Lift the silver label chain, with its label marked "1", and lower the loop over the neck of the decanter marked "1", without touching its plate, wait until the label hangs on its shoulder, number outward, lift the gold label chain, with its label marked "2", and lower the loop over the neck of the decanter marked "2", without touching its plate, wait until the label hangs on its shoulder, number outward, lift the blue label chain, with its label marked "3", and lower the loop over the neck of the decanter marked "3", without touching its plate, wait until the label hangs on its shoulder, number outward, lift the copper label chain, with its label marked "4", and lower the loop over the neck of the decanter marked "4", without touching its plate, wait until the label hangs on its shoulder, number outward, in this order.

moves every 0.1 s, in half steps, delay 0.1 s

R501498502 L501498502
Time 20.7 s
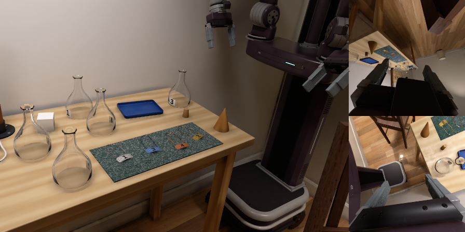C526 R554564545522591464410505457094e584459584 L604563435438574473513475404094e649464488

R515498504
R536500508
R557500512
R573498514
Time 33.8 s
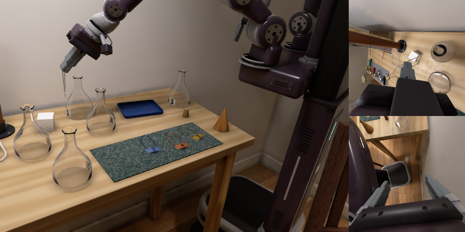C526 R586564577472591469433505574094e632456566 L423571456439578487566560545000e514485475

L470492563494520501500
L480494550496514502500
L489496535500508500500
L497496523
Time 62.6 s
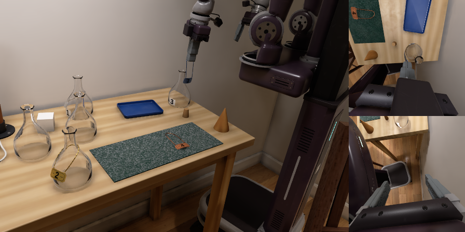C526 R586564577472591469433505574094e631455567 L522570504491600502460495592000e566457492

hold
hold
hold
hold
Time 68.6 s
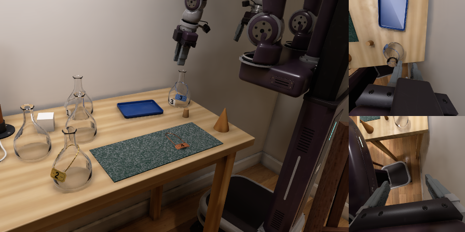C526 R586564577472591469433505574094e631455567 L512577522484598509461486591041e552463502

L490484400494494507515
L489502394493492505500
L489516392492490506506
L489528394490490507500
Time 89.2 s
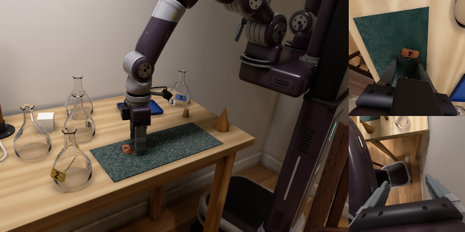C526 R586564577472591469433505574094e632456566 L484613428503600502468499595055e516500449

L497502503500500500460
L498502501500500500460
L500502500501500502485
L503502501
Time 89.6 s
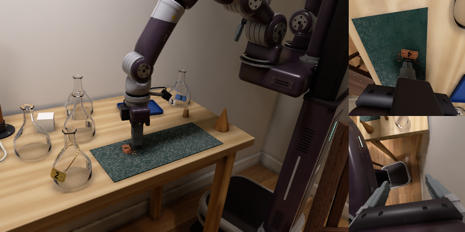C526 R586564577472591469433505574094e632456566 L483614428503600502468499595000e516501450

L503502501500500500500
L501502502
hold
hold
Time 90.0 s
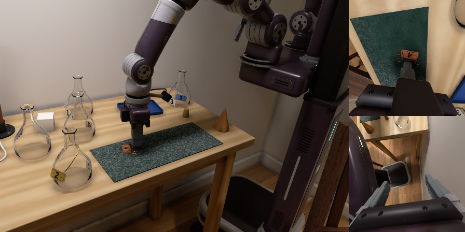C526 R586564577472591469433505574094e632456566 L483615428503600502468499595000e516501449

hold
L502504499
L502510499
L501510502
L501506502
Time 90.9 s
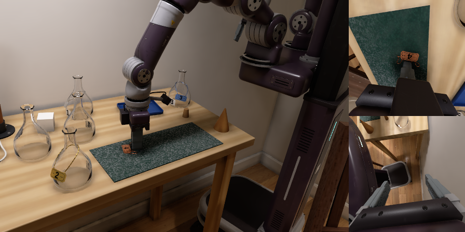C526 R586564577472591469433505574094e632456566 L483617428503600502468499595000e515503449

L515500511
L522500515
L522500515
L519500514
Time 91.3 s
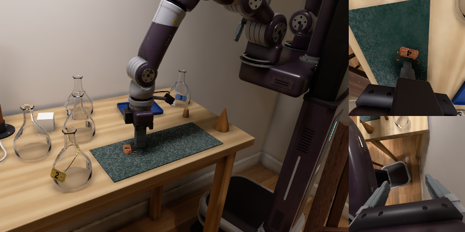C526 R586564577472591469433505574094e632456566 L486617430503600502468499595000e516501449

L519500514
L521500513
L521500513
L519500514
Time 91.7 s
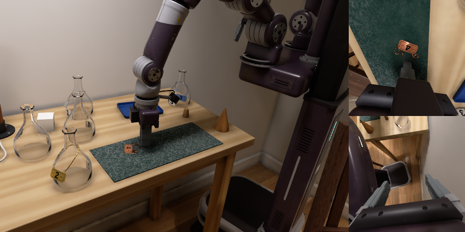C526 R586564577472591469433505574094e632456566 L489617433503600502468499595000e517499450

L519500514
L519500514
L521500513
L521500513
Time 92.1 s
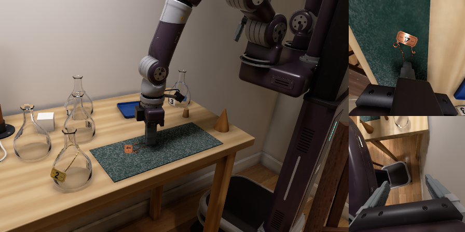C526 R586564577472591469433505574094e632456566 L493617435503600502468499595000e518498451

L519500514
L518500512
L521500513
L521500513
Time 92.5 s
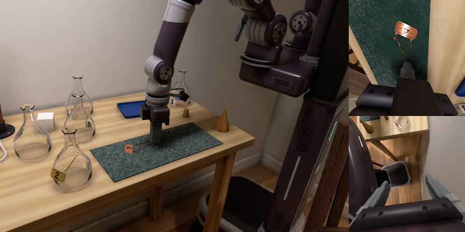C526 R586564577472591469433505574094e632456566 L497617438503600502468499595000e519496452

L518498512500500500510
L507482506500500500507
L494464496500500500536
L472464479498500501500
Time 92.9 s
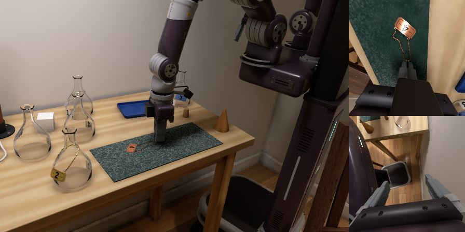C526 R586564577472591469433505574094e632456566 L499615440503600502468499595004e520494453

L454474468497500503540
L454482468497500503528
L466488477499500503500
L482492488
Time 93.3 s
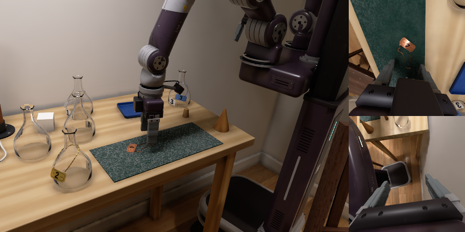C526 R586564577472591469433505574094e632456566 L490609433501600500468500595065e520492453

hold
hold
hold
L507502501500492500460
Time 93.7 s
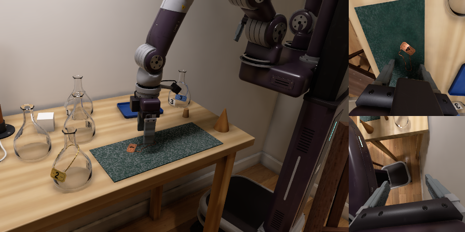C526 R586564577472591469433505574094e632456566 L489609432500600500468500595065e520493452

L516508502500482500460
L521510504500474500468
L521510504498472501500
L521510504498474501500
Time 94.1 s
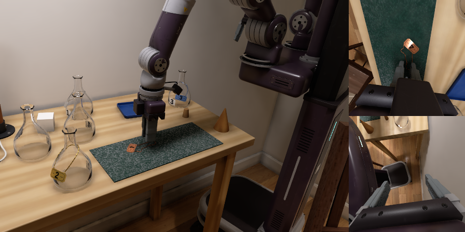C526 R586564577472591469433505574094e632456566 L492611433500600500454500589018e520493452

L516510502500480500500
L512510502500488500500
L505512502498494501500
L503514501497498499500
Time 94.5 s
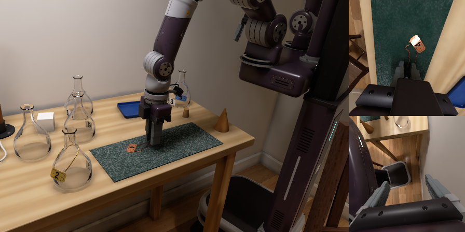C526 R586564577472591469433505574094e632456566 L494613433500600500444500583018e520494451

L503514501
L501514502
L500512500
hold
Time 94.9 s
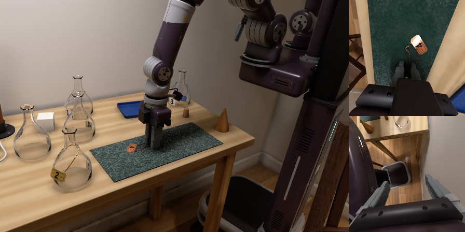C526 R586564577472591469433505574094e632456566 L495617433501600498443502582018e519497450

L503504501
hold
hold
L503502501500500500500
L502500499503498501500
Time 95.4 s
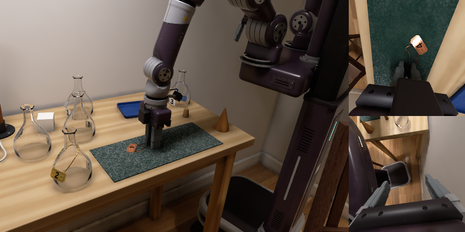C526 R586564577472591469433505574094e632456566 L495617433500600499443501582018e519497450

L503500501503484501500
L504500500500472500500
L507500501498466501500
L508500503500464500500
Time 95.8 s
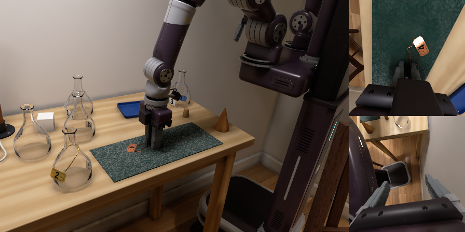C526 R586564577472591469433505574094e632456566 L495617433500600500434500575018e519497450

L506500504500466500500
L505500502500466500500
L503500503500466500500
L503500503500466500500
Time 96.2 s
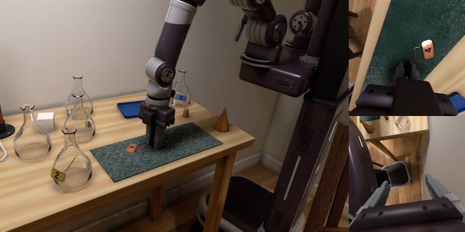C526 R586564577472591469433505574094e632456566 L496617433500600500417500555018e520497450

L504500505500466500500
L503500503501464502500
L502500504501466502500
L502500504500466500500
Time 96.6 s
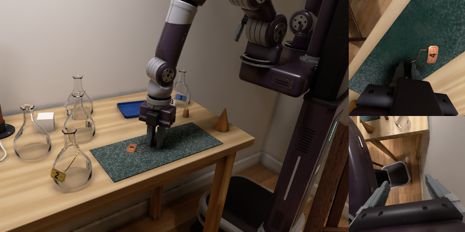C526 R586564577472591469433505574094e632456566 L496617434500600500405500531019e520497450

L502500506500466500500
L502500506500466500500
L502500506500466500500
L502502506501468502500
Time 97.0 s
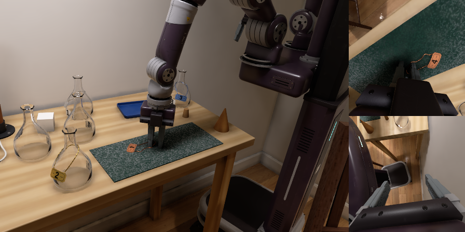C526 R586563577472591469433505574094e632456566 L497617434500600500400500508019e520496450

L500502504501480502500
hold
hold
hold
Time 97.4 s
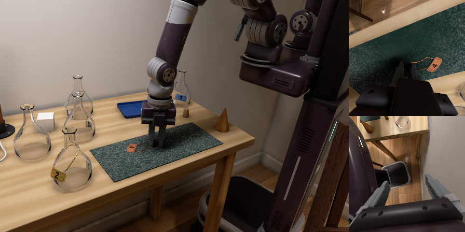C526 R586563577472591469433505574094e632456566 L497617434500600500401500490019e520496450

hold
L499500503500500500493
hold
hold
hold
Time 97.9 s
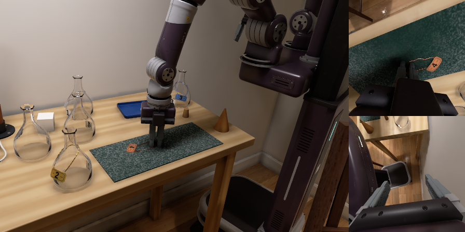C526 R586564577472591469433505574094e632456566 L496617435501600500401501490012e520496450

L503500501498500501488
hold
L501498502501500502500
L498490501500500504500
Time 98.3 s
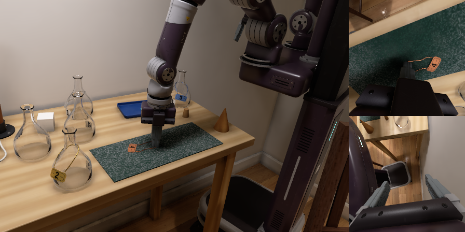C526 R586564577472591469433505574094e632456566 L497617435500600499401500489000e520496451

L493476499496502506500
L486460497492502512500
L480446498489500515500
L471432497489500520500
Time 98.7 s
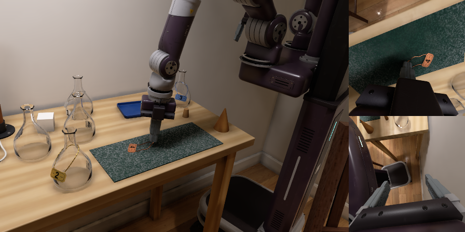C526 R586564577472591469433505574094e632456566 L494611434493600495401493490000e522492452

L464422496486502523500
L456418493486502523500
L449418493488502523500
L442418492490502522500
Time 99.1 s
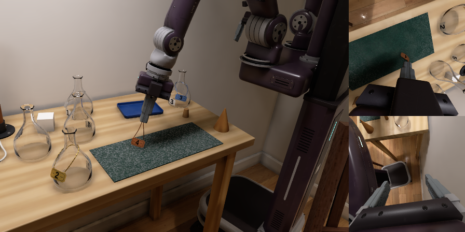C526 R586564577472591469433505574094e632456566 L487597433478597486403477492000e528480459

L439418489490504522500
L434416487490504522500
L432418488491502519500
L428418489491502519500
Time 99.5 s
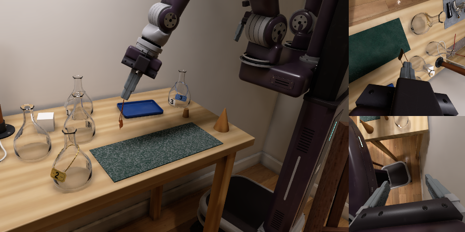C526 R586564577472591469433505574094e632456566 L471576429461590478409459497000e533473464

L427422492492502521500
L424430495493502518500
L419438500496502517500
L414454508500502515500
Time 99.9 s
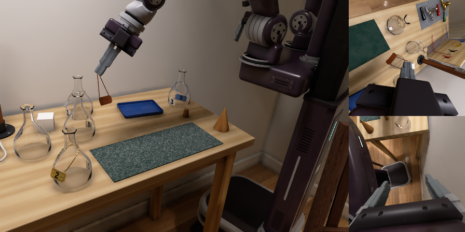C526 R586564577472591469433505574094e632456566 L456562428450583474414449501000e533471467

L413472515501502513500
L422494520502502510500
L432512525505502507500
L448530526507500506500
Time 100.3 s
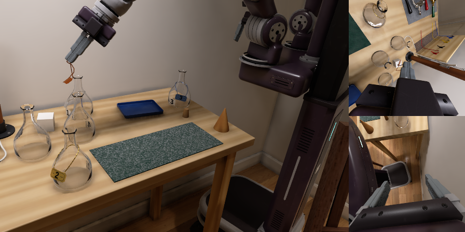C526 R586564577472591469433505574094e632456566 L437556430443579475419442502000e525476467

L462542527
L476546525503500503500
L489542520503500503500
L497532512
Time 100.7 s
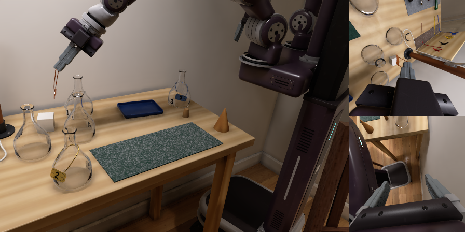C526 R586564577472591469433505574094e632456566 L428565435441578478420440499000e518484468

L502522510503500501500
L502510506
hold
hold
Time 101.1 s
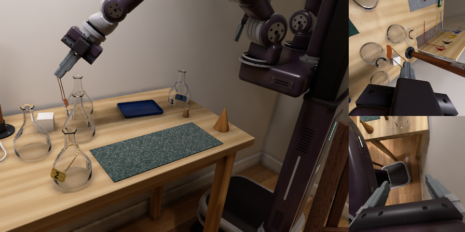C526 R586564577472591469433505574094e632456566 L427570437441578479421439498000e516487468

hold
hold
hold
hold
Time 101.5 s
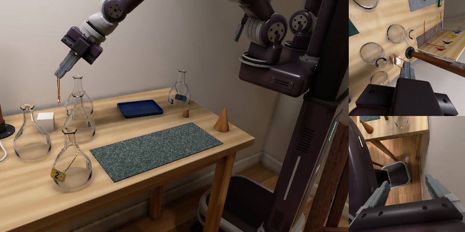C526 R586564577472591469433505574094e632456566 L427570437441578479421439498000e516487468

hold
hold
hold
hold
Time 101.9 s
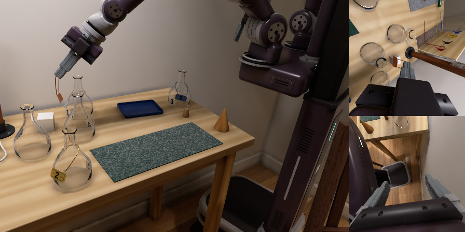C526 R586564577472591469433505574094e632456566 L427570437441578479421439498000e516487468

hold
hold
hold
hold
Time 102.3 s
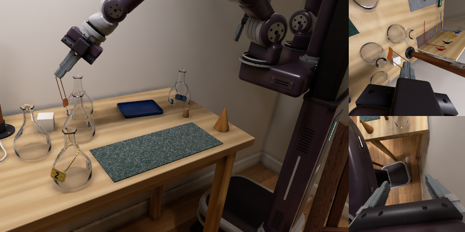C526 R586564577472591469433505574094e632456566 L427570437441578479421439498000e516487468

hold
hold
hold
hold
